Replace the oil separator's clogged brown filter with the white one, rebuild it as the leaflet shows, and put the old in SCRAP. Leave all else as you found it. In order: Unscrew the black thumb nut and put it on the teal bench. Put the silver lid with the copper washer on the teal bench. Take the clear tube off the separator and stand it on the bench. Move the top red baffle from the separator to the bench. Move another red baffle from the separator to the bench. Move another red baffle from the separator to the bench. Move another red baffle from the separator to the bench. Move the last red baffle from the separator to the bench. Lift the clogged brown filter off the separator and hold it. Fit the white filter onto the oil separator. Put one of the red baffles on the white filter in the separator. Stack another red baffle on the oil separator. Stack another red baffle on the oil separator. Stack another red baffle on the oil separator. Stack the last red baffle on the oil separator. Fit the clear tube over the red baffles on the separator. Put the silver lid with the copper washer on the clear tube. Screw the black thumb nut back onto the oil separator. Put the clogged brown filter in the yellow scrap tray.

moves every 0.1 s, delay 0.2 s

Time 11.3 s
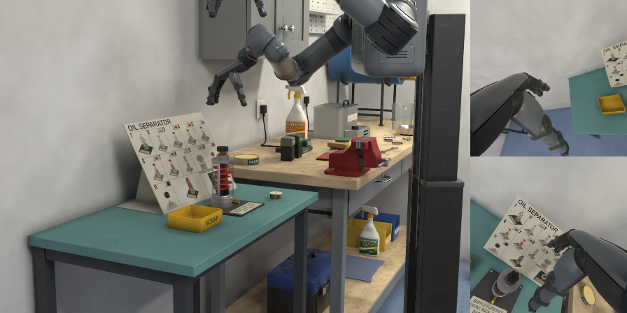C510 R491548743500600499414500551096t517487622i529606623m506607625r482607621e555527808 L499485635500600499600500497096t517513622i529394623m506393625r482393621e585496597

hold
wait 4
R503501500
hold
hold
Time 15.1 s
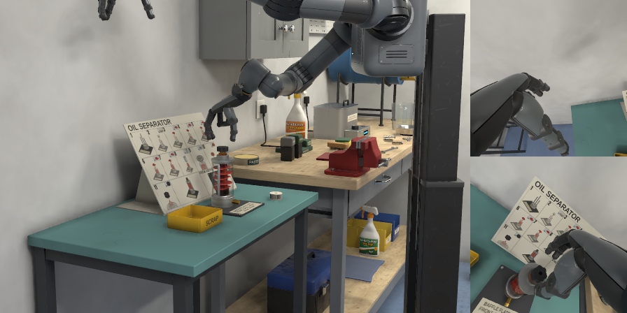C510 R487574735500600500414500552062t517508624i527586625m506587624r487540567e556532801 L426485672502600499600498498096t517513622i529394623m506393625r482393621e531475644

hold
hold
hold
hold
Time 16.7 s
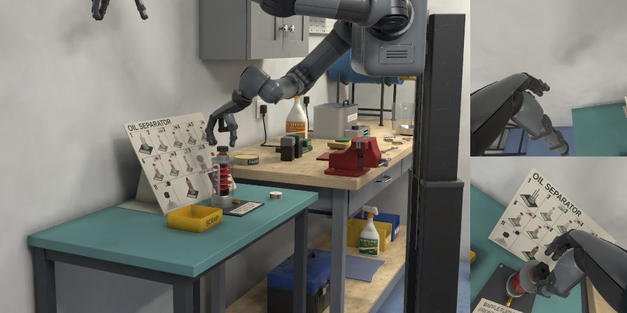C510 R488579735500600500418500558054t517511624i527582625m506582624r487540567e557534800 L423485675500600499600500497096t517513622i529394623m506393625r482393621e529474649

R502504500501508501500t500504500
Rt501516498i499492499m500492499r500500498
R501500501500500500500t500502500i500498500m500498500r500500499
Rt500498500i500501500m500501500r500500501
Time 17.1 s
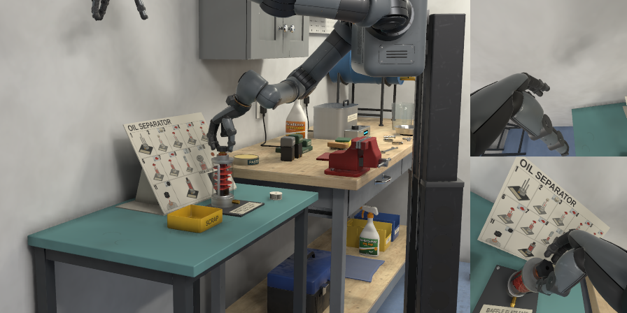C510 R488582735500600500428499569045t517516624i526578625m506577624r487540567e558536794 L423485675500600499600499497096t517513622i529394623m506393625r482393621e529474649

Rt499497500i500498500m500499500r500500501
R501502500i499491500m500492500
Rt499500500i499488500m500489500
R502502499t500499500i499490500m500489500
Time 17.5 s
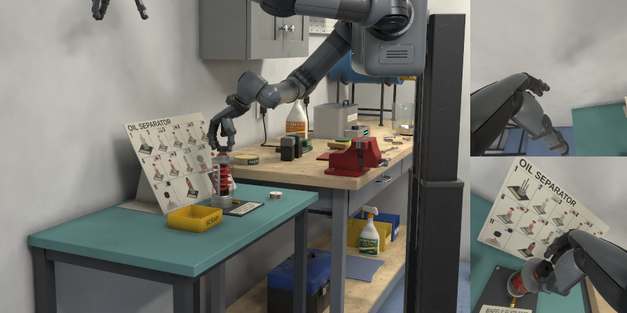C510 R488582735500600500428500569040t517518623i526574625m506574624r487540567e558536794 L423485675500600499600500497096t517513622i529394623m506393625r482393621e529474649

Rt501509499i500498499m500499499r500500499
Rt502520497i500495498m500497498r500500497
Rt503530492i499489496m500493496
Rt503530491i499486495m500490495r500500497
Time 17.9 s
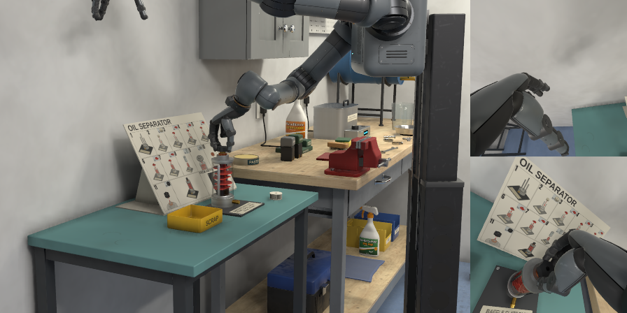C510 R487583735500600500428500569029t517520623i525566625m506565624r487540566e558536794 L423485675500600499600499497096t517513622i529394623m506393625r482393621e529474649

R501500501500498500500t503527492i499484495m500488496r500500497
R501500501500488500500t502520495i499487496m500491497r500500497e495492510
R501500501500477500500r500500497
R501500501500470501500r500500497
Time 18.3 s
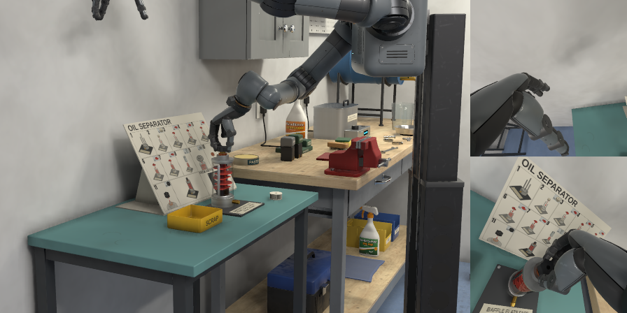C510 R488583735500600500425500566026t516524623i525567624m506565623r487540562e558536795 L423485674500600499600500498096t517513622i529394623m506393625r482393621e529474649

R502500501500466501500t503524493i499486496m500490496
R502500501500464500500t503528492i499485496m500489496r500501498e498480530
R502500501500463500500t503530490i499483495m500487495r500501498
R502500501500463500500
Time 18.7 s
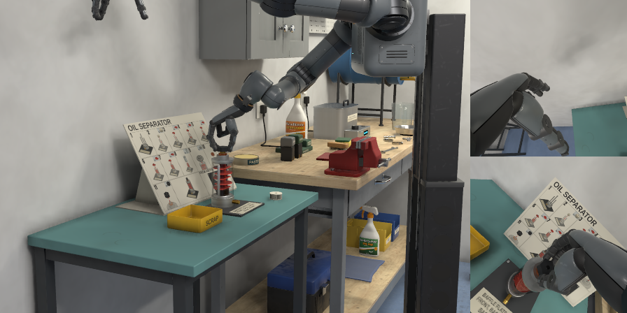C510 R488583735500600500403500525026t517524623i525567624m506565624r487540559e559532807 L423485675500600499600500497096t517513622i529394623m506393625r482393621e529474649

R502500501500466501500r500501499
R502500501499479501500t502529490i499482494
hold
R501500501500499500500
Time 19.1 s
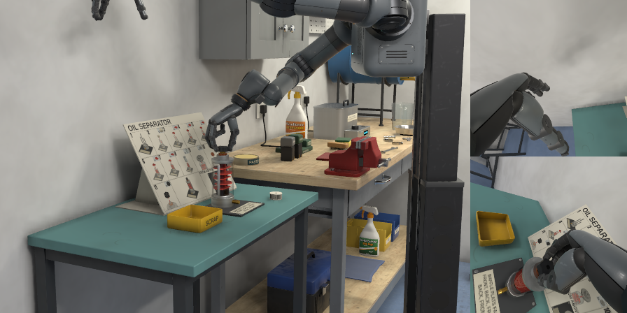C510 R488583735499600500403500475025t517524623i525567625m506565624r487542557e560523819 L423485675500600499600499497096t517513622i529394623m506393625r482393621e529474649

hold
Rt501520495i499487497m500491497r500501499
Rt500507499i500496499m500497499r500501500
R500499501500499500500t500499500i500501500m500501500r500499500
R491500504t500499500i500501500m500501500r500499501
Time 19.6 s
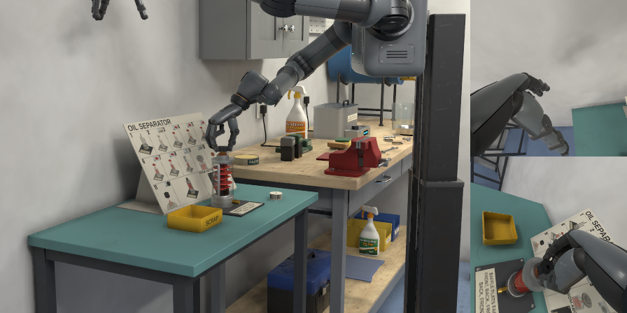C510 R488583735500600500404500472026t517524623i525567625m506565624r487542557e560522820 L423485675500600499600500498096t517513622i529394623m506393625r482393621e529474649

R481500507500500500500t500499500i500502500m500502500e486492492
R478500505t499502499i500503500m500503500
R479501501t500503499i501506500m500506500r500500501
R484501493t502502499i501508500m500509500r500499505
